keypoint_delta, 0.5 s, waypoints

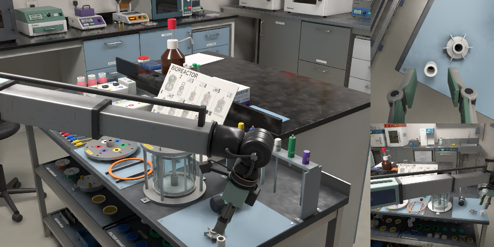R 83 630 895, -30 94 13, 40 0 92, 42. Base. Camera 1501, -1 38 93, 100 2 0

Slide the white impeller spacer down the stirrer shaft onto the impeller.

R499513498502500499502500498
